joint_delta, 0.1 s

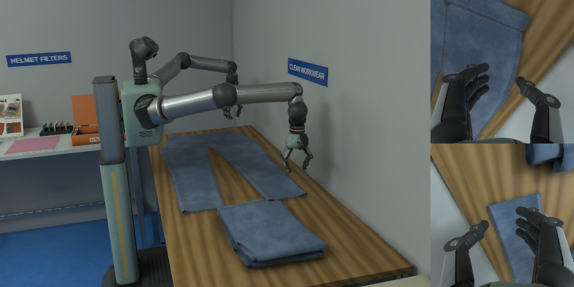R joints 112 39 -122 54 -85 24 -68, 635 -445 942, 0 0 -100, -99 17 0, 48, tips 0 -34 145, 23 32 147, 0 32 147, -23 32 147. L joints 123 42 -140 70 -73 32 -47, 607 455 943, 0 -1 -100, 94 35 0, 48, tips 0 34 145, 23 -31 146, 0 -31 146, -23 -31 147. Torso joints 654. Base. Camera 16 -1843 1558, 19 93 -32, 98 -21 -5

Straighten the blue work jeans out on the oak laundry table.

R501502500502500500500500t500500500i500500500m500500500r500500500 L502501501504499498502499t500500500i500501500m500501500r500500500 B513523500
